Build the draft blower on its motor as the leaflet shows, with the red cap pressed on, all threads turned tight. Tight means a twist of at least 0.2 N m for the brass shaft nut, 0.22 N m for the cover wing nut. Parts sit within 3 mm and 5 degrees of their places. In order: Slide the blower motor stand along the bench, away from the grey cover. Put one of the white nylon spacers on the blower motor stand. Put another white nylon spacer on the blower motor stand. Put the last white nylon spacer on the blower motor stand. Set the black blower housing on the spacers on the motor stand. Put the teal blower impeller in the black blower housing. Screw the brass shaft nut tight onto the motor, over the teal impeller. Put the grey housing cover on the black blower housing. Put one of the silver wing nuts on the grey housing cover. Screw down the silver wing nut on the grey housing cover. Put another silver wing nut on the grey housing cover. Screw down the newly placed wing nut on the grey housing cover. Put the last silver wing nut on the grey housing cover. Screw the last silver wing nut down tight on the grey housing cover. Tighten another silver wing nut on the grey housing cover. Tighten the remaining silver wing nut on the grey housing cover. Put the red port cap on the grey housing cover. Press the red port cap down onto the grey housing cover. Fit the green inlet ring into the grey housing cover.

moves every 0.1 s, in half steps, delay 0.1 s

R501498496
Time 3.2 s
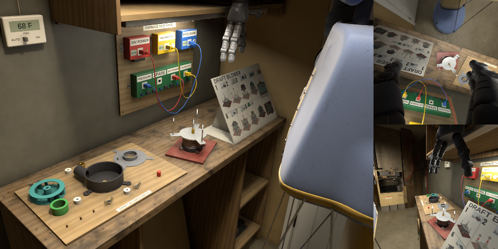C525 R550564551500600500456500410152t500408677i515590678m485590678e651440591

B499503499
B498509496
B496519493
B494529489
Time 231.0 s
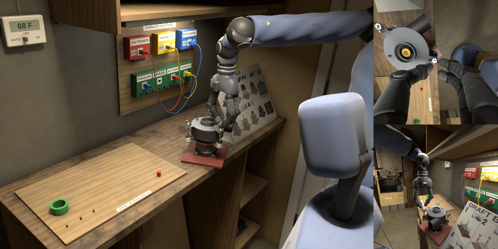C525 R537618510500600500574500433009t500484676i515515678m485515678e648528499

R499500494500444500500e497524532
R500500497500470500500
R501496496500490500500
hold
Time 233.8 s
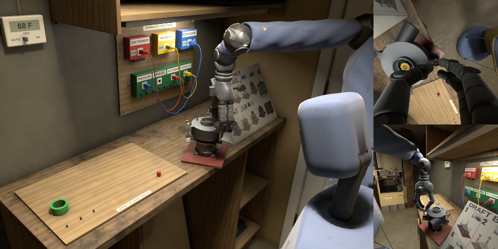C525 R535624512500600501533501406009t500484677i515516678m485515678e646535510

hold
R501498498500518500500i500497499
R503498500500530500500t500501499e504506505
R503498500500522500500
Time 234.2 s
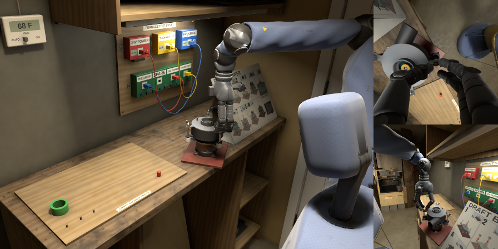C525 R535624512500600501525501403009t500484677i515516678m485515678e646536510

R502498497500510500500
hold
Ri500497499
R502496497500504500500i500496499
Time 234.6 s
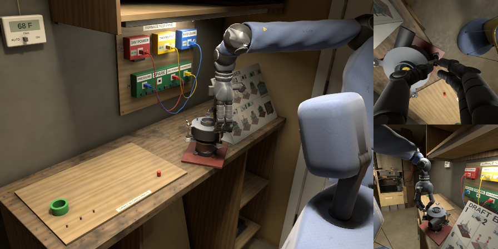C525 R535624512500600500519500402009t500483676i515516678m485515678e646536510

R503496500500518500500t500501500
R503498500500530500500
R503498500500522500500
R502498497500510500500
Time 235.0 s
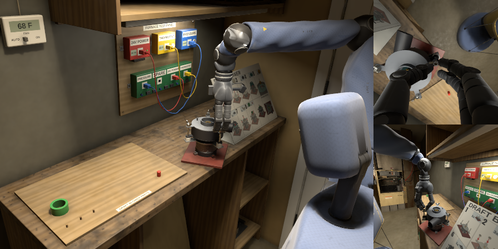C525 R535624512500600500507500400009t500483677i515515678m485515678e646536511

R502498497
hold
R502498497500504500500
R503498500500518500500
R503498500500530500500i500496498e503504502
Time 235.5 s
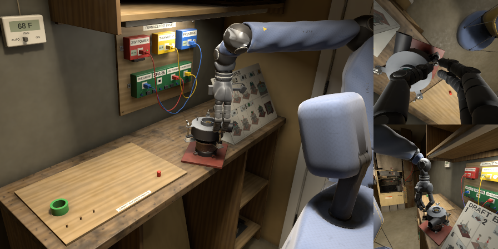C525 R535624512500600500505500400009t500483677i515515678m485515678e646537511

R503498500500524500500
hold
hold
hold
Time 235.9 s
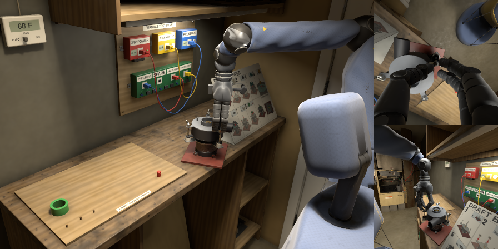C525 R535624513500600500492500400009t500483677i515516678m485515678e646537511

R502496497500518500500
R503496500500532500500
R503498500500524500500
R502498497500510500500i500495498
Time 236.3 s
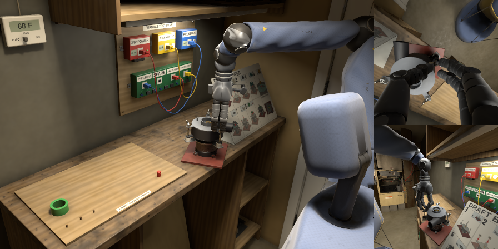C525 R535624513500600500481500402009t500483677i515516678m485515678e646537512

hold
hold
R502496497500518500500
R502496497500532500500i500494499
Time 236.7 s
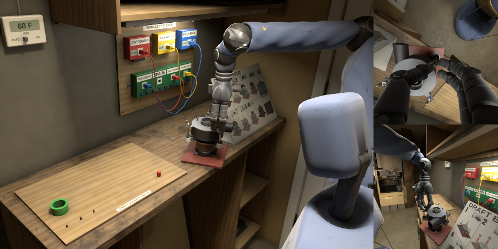C525 R535624513500600500478500402009t500484677i515516678m485515678e646537512

R502496497500526500500
R502496497e504500501
hold
Ri500494498
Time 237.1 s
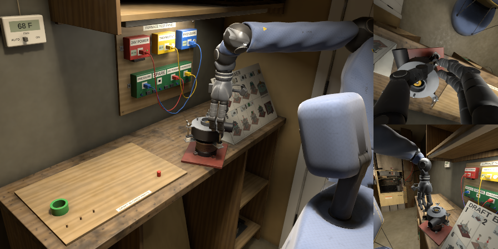C525 R536624513500600500465500406009t500483677i515515679m485515678e646538512

R502498497500506500500
R502498497500518500500
R504496498500530500500t500502499
R501496498500524500500i500495497
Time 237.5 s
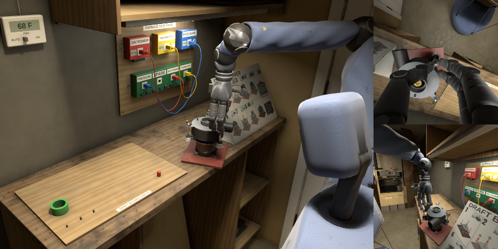C525 R536624513500600500461500408009t500483677i515515679m485515678e646538512

hold
hold
hold
R502496497500520500500
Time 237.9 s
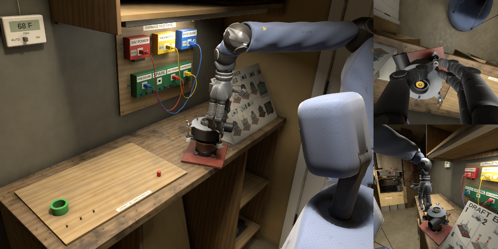C525 R536624514500600500453500412009t500483677i515515678m485515678e646538513

R504496498500534500500e503506502
R504496498500526500500
hold
R501496496i500494498
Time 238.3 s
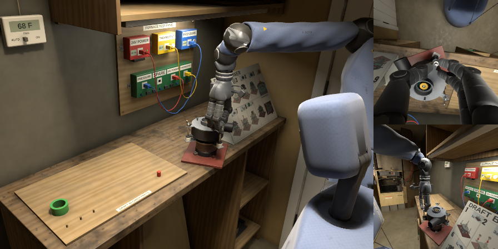C525 R536624514500600500440500420009t500483676i515515678m485515678e647538513

hold
R501496496500506500500
R502496497500518500500
R504496498500530500500t500503499
R502496497500524500500
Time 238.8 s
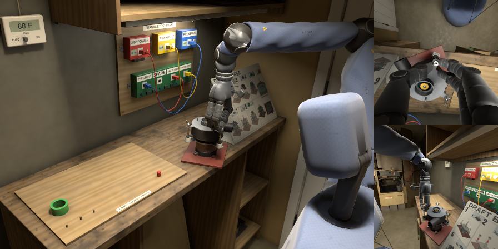C525 R536624514500600500437500423009t500483677i515515678m485515678e647539513

Ri500494499
hold
hold
R502498497500520500500i500495498
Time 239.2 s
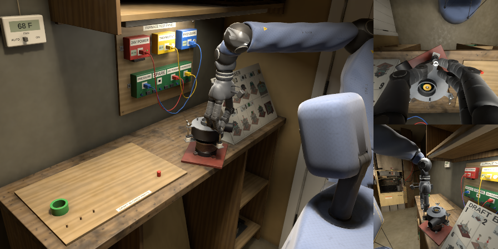C525 R536624514500600500430500428009t500483677i515515678m485515678e647539514

R504498498500534500500e502502504
R502496497500528500500
hold
hold
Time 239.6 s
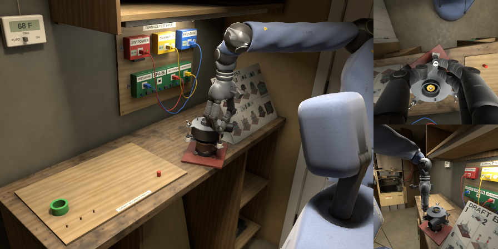C525 R536624514500600500421500439009t500483677i515515678m485515678e647539514

R502496497501520498500t500504499
R502496497500534500500
R502496497500526500500
hold
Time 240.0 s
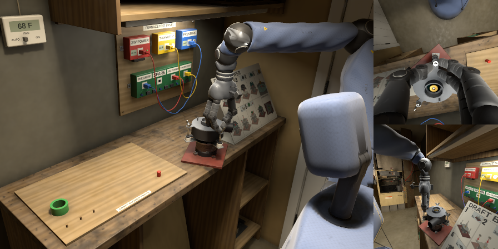C525 R536624514500600500414500449009t500483677i515515678m485515678e647540514

hold
R501496496500522500500
R502496497500536500500
R502496497500528500500
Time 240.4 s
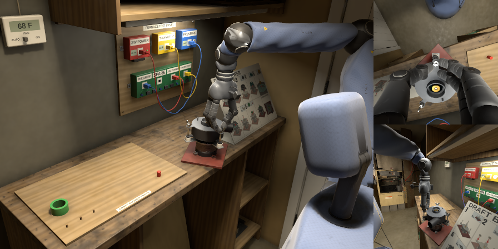C525 R537624514500600500410500456009t500483677i515515678m485515678e647540515

Ri500495497
hold
hold
R501496496500494500500e502498497
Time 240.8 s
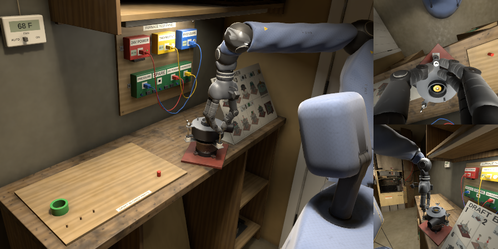C525 R537624514500600500409500459009t500484677i515516678m485515678e647540515

R499496494500472500500i500493498e502496494
R497494493502462501500
R497492493502460501500
R497480493500474500500t500502499
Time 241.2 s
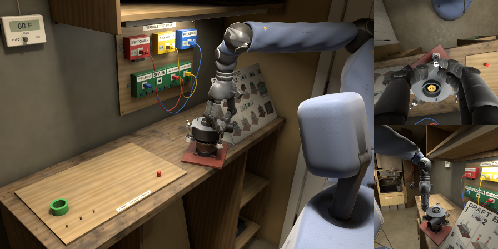C525 R536624514500600500421500438007t500484677i515512677m485515678e647539514

R497466493500490500500i500499500
R493468495500492500500t500500499i500503501e496484485
R487478501500484500500t500498501i500505502
R474488506502460501500
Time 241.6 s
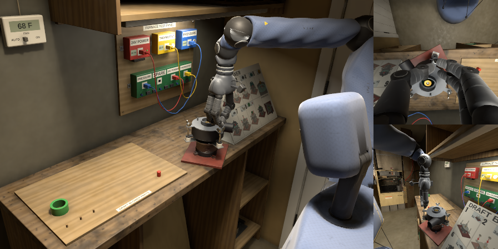C525 R535618513500600500429500429005t500486675i515511677m485515678e646537511

R461494506503436502500t500498501e473490496
R455494507506418502500e473486490
R457494506508408503500e474486491
R458496507508404503500e479488492
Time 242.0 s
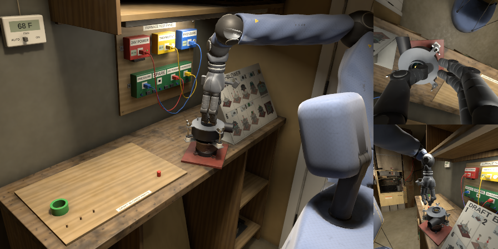C525 R527617515498600502472501404008t500484677i515514678m485515678e640533509

R461498509508400503500e480490493
R460498508509400501500e479490492
R457498506509398501500e475488490
R455500505510402500500e473502507
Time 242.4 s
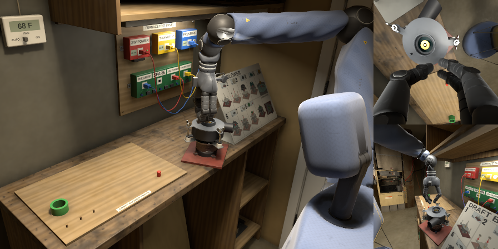C525 R518617518495600504545506411008t500484677i515515678m485515678e634529506

R457500506510410500500e470514521
R461502506509428501500e474510516
R468500504506450502500
R481498499504474501500
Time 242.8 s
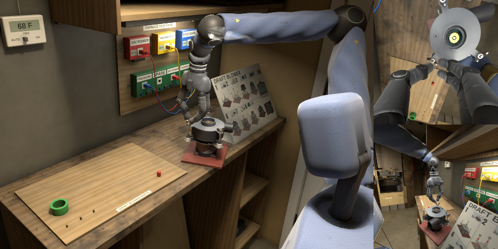C525 R509618520492599507588510453008t500484677i515515678m485515678e627529507

hold
R500498497500498500500
hold
hold
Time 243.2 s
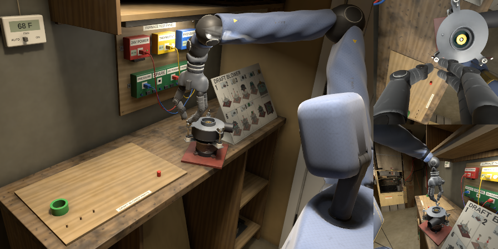C525 R507618520492599507591510460008t500484677i515515678m485515678e626529507

R502508501502496501500
R504520505502492501500
R504524505500494500500
R500522500500504500500
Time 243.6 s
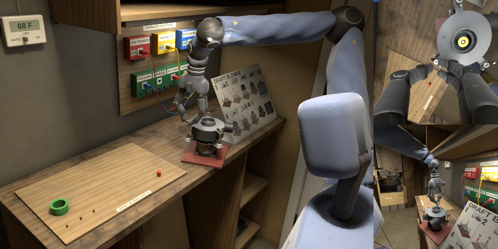C525 R508621521491599507592511463008t500484677i515515678m485515678e626530508

R497512498498540503500e495512514
R496502499494576505500e494514518
R497496500493594507500
R496496502491598506500e492518521
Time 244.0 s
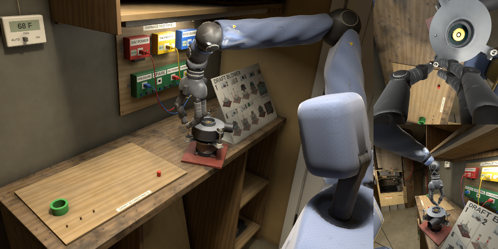C525 R507624521491599507572511432009t500483677i515515678m485515678e625532511

R498496503491598506500
R498496503493596507500e494518518
R500498503493598507500
R500498503491598506500e496516519
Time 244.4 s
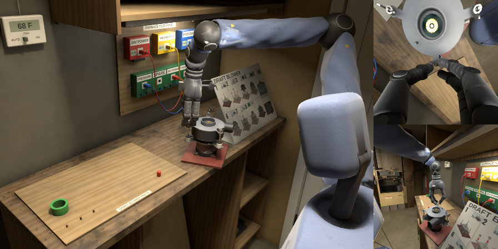C525 R506624523491599507508508401009t500484677i515515678m485515678e624536515

R502498504491598506500
R502498504493596507500e500518517
R505498503493598507500
R504498501493598507500e501518516
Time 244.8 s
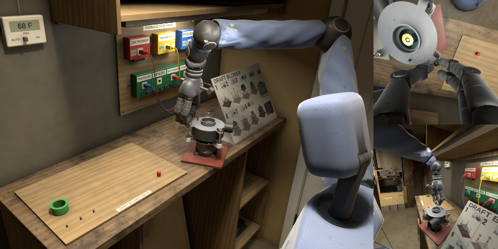C525 R506624524492599507440501420009t500484676i515516678m485515678e624539518

R504498501491598506500
R506498499490598507500e503516517
R506498499491600509500i500499499
R507496497493600507500e506516516
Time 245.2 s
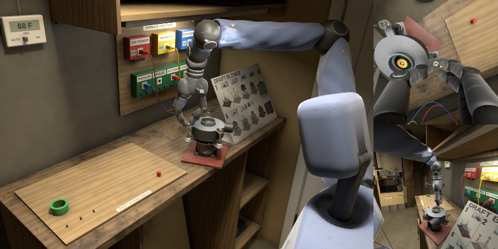C525 R507624525492599507402493480009t500483677i515516678m485515678e624542521

R507498497493596507500
R505498496493590507500e506512509
R504498498495558504500
R502498497499526502500i500498499
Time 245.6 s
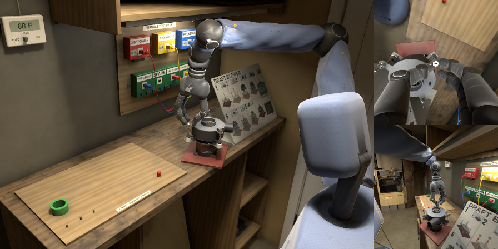C525 R509624525492599507411489545009t500483676i515516678m485515678e625544524

hold
hold
R500498497499520502500e506492492
R501498496498534503500i500497499e508480481
